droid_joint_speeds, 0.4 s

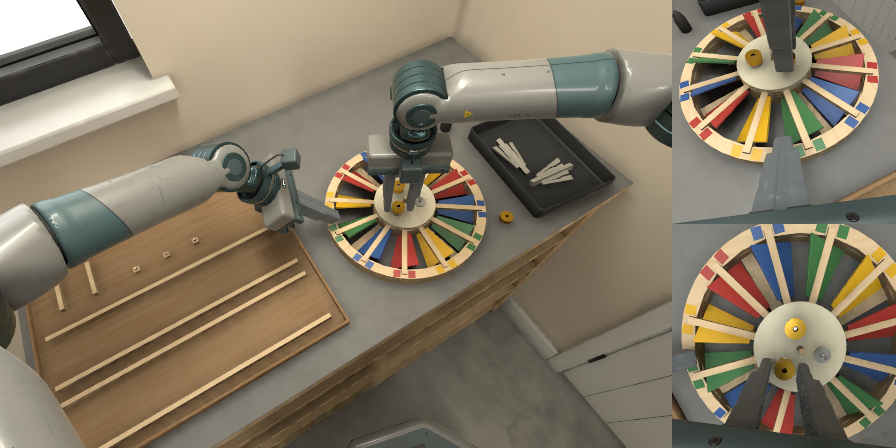R joints 94 25 -95 97 -87 86 -93, 614 -85 929, 0 0 -100, -27 -96 0, 32. L joints 98 33 -116 93 129 -41 124, 639 43 904, -3 -62 -79, -100 5 0, 0. Torso joints 675. Base. Camera 248 128 1549, 50 -12 -86, -28 -96 -3

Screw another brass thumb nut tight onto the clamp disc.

[-0.03, 0.01, 0.01, 0.01, -0.03, -0.02, -0.19, 1.00, 0.00, 0.00, 0.00, 0.00, 0.00, 0.00, 0.00, 1.00, 0.000, 0.000, 0.000, 0.000]
